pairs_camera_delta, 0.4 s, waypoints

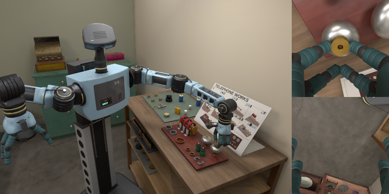R -398 171 659, 1 91 42, 67 -32 67, 112, tips 19 -66 131, 19 66 131, -19 66 131, -19 -66 131. L 390 247 1023, 1 91 41, 3 -41 91, 18, tips 19 17 130, 19 -18 131, -19 -6 127, -19 6 127. Base. Camera 735, -1 -91 -41

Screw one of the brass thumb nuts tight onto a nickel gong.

R: position x=+0 y=+0 z=+0 rotation rx=-0.4 ry=+0.0 rz=+0.1 thumb thumb_x=+0 thumb_y=+0 thumb_z=+0 middle middle_x=+0 middle_y=+0 middle_z=+0 ring ring_x=+0 ring_y=+0 ring_z=+0 | L: position x=-4 y=+4 z=-9 rotation rx=+0.4 ry=+30.1 rz=+13.6 grip=-15 thumb thumb_x=+0 thumb_y=-7 thumb_z=-2 index index_x=+0 index_y=+12 index_z=-3 middle middle_x=+0 middle_y=-1 middle_z=+1 ring ring_x=+0 ring_y=+2 ring_z=+1 | base forward=+0 left=+0 turn_left=+0.0
